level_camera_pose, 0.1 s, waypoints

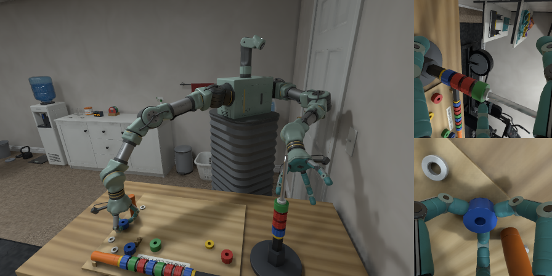R -380 650 703, 0 100 0, 1 0 100, 34, tips 0 -28 132, 20 12 132, -21 13 132. L 296 398 550, -9 50 -86, 45 -75 -49, 142, tips 0 82 147, 71 -41 147, -71 -41 147. Base. Camera 671, -1 35 94, 100 4 0
R405662426500600500501500600034t500500500i500500500m500500500 L574599387491550414545425451142t500500500i500500500m500500500 B500500500

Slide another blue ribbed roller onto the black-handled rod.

R405660426500600500501500600020t500506497i493495496m507495496 L574599388491550414545425452142
